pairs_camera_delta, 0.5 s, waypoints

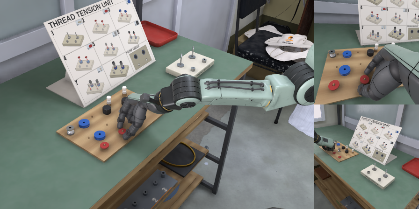R -101 75 1060, -50 80 35, -39 -56 73, 19, tips 20 30 149, 20 82 150, 8 53 90, -13 49 80. Camera 721, 6 -80 -59

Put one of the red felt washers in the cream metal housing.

position x=+0 y=+0 z=+1 rotation rx=+0.1 ry=+0.0 rz=+0.1 grip=-7 thumb thumb_x=+0 thumb_y=+4 thumb_z=+0 index index_x=+1 index_y=-7 index_z=+0 middle middle_x=+0 middle_y=+0 middle_z=+0 ring ring_x=+0 ring_y=+0 ring_z=+0
